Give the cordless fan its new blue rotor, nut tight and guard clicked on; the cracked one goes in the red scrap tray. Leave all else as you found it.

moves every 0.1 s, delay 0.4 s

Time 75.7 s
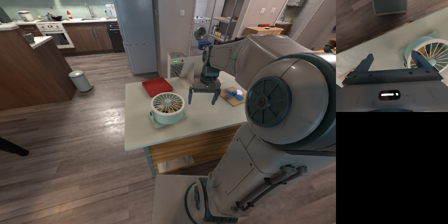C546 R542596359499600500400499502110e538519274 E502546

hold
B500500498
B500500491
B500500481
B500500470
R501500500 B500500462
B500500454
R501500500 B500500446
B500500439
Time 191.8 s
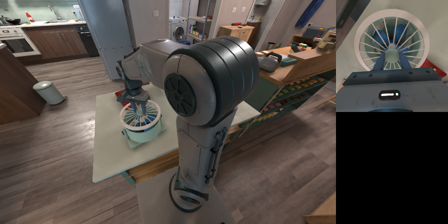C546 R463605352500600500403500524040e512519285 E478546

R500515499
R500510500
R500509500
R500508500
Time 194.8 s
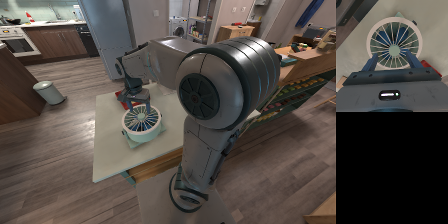C546 R465599348500600500401500515080e517519283 E478546

R513483484499486499500
R506491492499492499500
hold
hold
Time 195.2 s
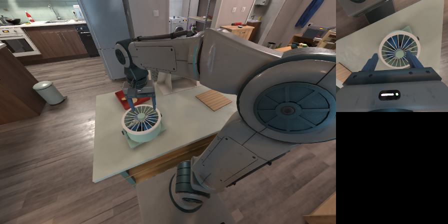C546 R474585337499600501401499484080e538520279 E478546

R500500500500500500500
hold
hold
hold
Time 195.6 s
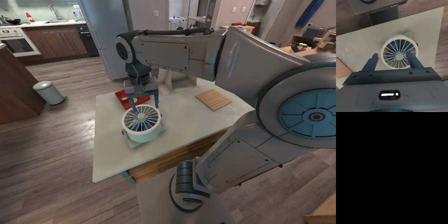C546 R476582334500600500403500474080e544521278 E478546

hold
hold
hold
hold
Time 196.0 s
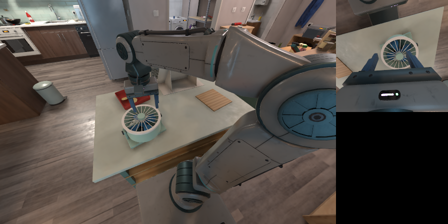C546 R476582334500600500403500474080e544521278 E478546

hold
hold
hold
hold
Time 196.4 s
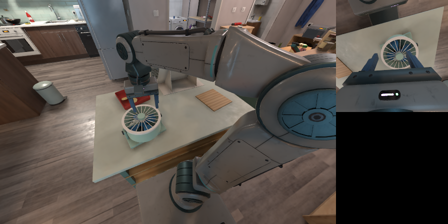C546 R476582334500600500403500474080e544521278 E478546

hold
hold
hold
hold
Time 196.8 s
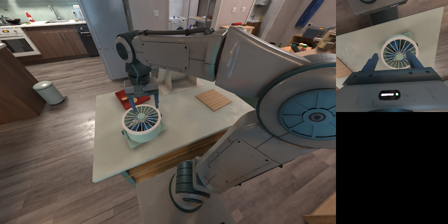C546 R476582334500600500403500474080e544521278 E478546

done
